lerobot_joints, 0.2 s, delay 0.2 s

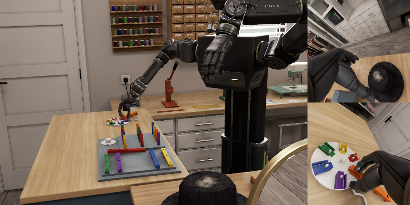R joints 88 130 -131 112 21 -48 105, 123 -626 32, 1 -1 -100, 15 -99 2, 28, tips 13 19 105, 19 59 105, 5 60 104, -8 34 56, -18 33 50. L joints 134 46 -116 106 89 -69 59, 537 186 399, 0 0 -100, -100 0 0, 81, tips 13 10 103, 18 -89 104, 3 -90 105, -11 -90 102, -24 -88 86. Torso joints 872. Base. Camera 1380 664 557, -74 -63 -24, -64 77 -4
{"right_j1.pos": 87.9, "right_j2.pos": 130.2, "right_j3.pos": -131.5, "right_j4.pos": 112.2, "right_j5.pos": 21.2, "right_j6.pos": -47.6, "right_j7.pos": 104.5, "right_grip.pos": 34, "right_thumb_x.pos": 12.5, "right_thumb_y.pos": 19.4, "right_thumb_z.pos": 104.9, "right_index_x.pos": 19.4, "right_index_y.pos": 58.9, "right_index_z.pos": 105.3, "right_middle_x.pos": 5.2, "right_middle_y.pos": 60.2, "right_middle_z.pos": 103.5, "right_ring_x.pos": -8.5, "right_ring_y.pos": 34.1, "right_ring_z.pos": 55.6, "right_little_x.pos": -17.6, "right_little_y.pos": 32.6, "right_little_z.pos": 50.0, "left_j1.pos": 133.9, "left_j2.pos": 46.4, "left_j3.pos": -116.0, "left_j4.pos": 106.5, "left_j5.pos": 88.7, "left_j6.pos": -68.6, "left_j7.pos": 59.2, "left_grip.pos": 100, "left_thumb_x.pos": 12.6, "left_thumb_y.pos": 10.4, "left_thumb_z.pos": 103.3, "left_index_x.pos": 17.7, "left_index_y.pos": -89.0, "left_index_z.pos": 104.3, "left_middle_x.pos": 3.3, "left_middle_y.pos": -89.5, "left_middle_z.pos": 105.2, "left_ring_x.pos": -10.5, "left_ring_y.pos": -90.1, "left_ring_z.pos": 102.1, "left_little_x.pos": -23.7, "left_little_y.pos": -87.9, "left_little_z.pos": 85.7, "t1.pos": 872.0, "forward.pos": 0.0, "left.pos": 0.0, "turn_left.pos": 0.0}

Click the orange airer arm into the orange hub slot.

{"right_j1.pos": 88.7, "right_j2.pos": 129.5, "right_j3.pos": -133.2, "right_j4.pos": 111.0, "right_j5.pos": 21.2, "right_j6.pos": -46.8, "right_j7.pos": 104.9, "right_grip.pos": 34, "right_thumb_x.pos": 12.7, "right_thumb_y.pos": 19.2, "right_thumb_z.pos": 104.9, "right_index_x.pos": 19.6, "right_index_y.pos": 59.7, "right_index_z.pos": 105.5, "right_middle_x.pos": 5.2, "right_middle_y.pos": 58.9, "right_middle_z.pos": 106.2, "right_ring_x.pos": -8.6, "right_ring_y.pos": 34.5, "right_ring_z.pos": 55.6, "right_little_x.pos": -17.3, "right_little_y.pos": 32.5, "right_little_z.pos": 49.9, "left_j1.pos": 133.9, "left_j2.pos": 45.9, "left_j3.pos": -115.9, "left_j4.pos": 106.1, "left_j5.pos": 88.9, "left_j6.pos": -68.7, "left_j7.pos": 59.3, "left_grip.pos": 100, "left_thumb_x.pos": 12.6, "left_thumb_y.pos": 10.4, "left_thumb_z.pos": 103.3, "left_index_x.pos": 17.7, "left_index_y.pos": -89.0, "left_index_z.pos": 104.3, "left_middle_x.pos": 3.3, "left_middle_y.pos": -89.5, "left_middle_z.pos": 105.2, "left_ring_x.pos": -10.5, "left_ring_y.pos": -90.1, "left_ring_z.pos": 102.1, "left_little_x.pos": -23.7, "left_little_y.pos": -87.9, "left_little_z.pos": 85.7, "t1.pos": 870.7, "forward.pos": 0.1, "left.pos": 0.1, "turn_left.pos": 0.0}
